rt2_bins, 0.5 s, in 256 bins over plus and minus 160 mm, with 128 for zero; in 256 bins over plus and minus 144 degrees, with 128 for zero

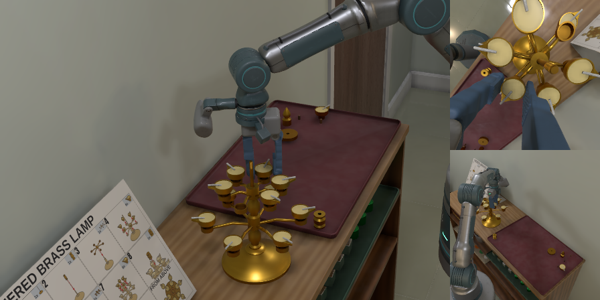R 633 190 1062, 0 -1 -100, 99 10 0, 39. Base. Camera 515 1593 1961, 11 -85 -51, -99 -9 -6

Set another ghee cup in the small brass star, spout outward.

0 129 128 128 128 128 128 112 128 128 128
